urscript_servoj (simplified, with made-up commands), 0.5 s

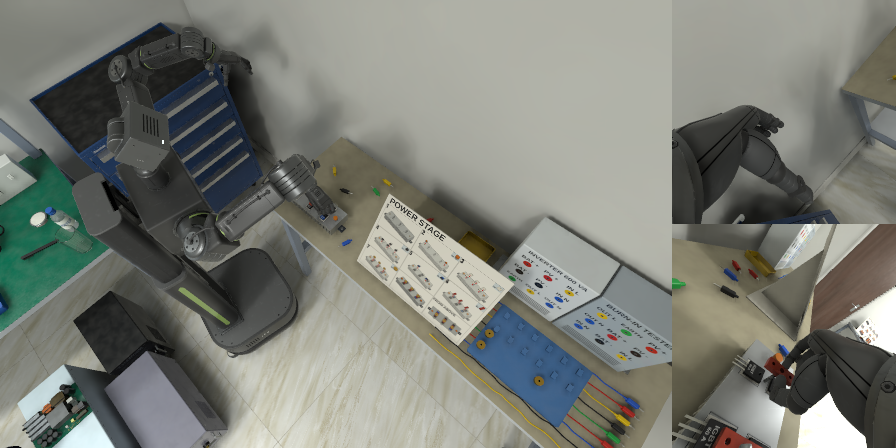R joints 121 13 -143 111 94 -81 162, 459 -190 68, 0 -11 -99, 19 -98 11, 4, tips 15 27 90, 15 49 92, 6 38 53, -8 36 47, -19 35 43. L joints 147 78 -117 119 90 -81 40, 448 331 312, 0 0 -100, -100 0 0, 81, tips 13 10 103, 18 -89 104, 3 -90 105, -11 -90 102, -24 -88 86. Torso joints 674. Base. Camera 173 -798 1211, 22 42 -88, 82 -56 -7
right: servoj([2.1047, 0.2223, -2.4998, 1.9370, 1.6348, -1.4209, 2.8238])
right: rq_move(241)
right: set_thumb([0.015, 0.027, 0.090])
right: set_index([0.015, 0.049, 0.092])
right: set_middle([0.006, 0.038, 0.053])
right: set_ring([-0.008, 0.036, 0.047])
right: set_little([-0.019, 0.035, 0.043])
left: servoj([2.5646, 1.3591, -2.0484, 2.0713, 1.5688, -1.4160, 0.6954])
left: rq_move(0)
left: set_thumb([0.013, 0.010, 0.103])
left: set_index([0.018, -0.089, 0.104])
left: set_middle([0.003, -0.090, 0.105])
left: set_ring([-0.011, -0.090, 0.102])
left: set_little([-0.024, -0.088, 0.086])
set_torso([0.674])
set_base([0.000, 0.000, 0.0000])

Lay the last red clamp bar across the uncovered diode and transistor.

right: servoj([2.0885, 0.2151, -2.5036, 1.9288, 1.6258, -1.4162, 2.8317])
right: rq_move(255)
right: set_thumb([0.016, 0.032, 0.088])
right: set_index([0.016, 0.045, 0.090])
right: set_middle([0.006, 0.038, 0.052])
right: set_ring([-0.009, 0.036, 0.047])
right: set_little([-0.018, 0.035, 0.043])
